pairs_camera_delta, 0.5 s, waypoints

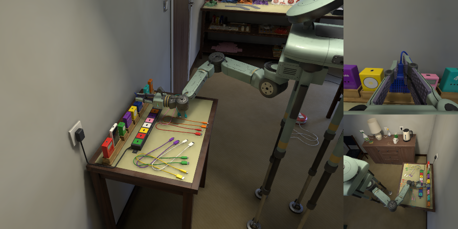R -180 -90 1423, -97 -12 22, 25 -59 77, 12. Base. Camera 872, 0 -81 -58

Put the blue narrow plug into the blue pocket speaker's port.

position x=+0 y=-1 z=-1 rotation rx=+0.1 ry=-0.1 rz=+0.1 grip=-12 | base forward=+0 left=+0 turn_left=+0.0
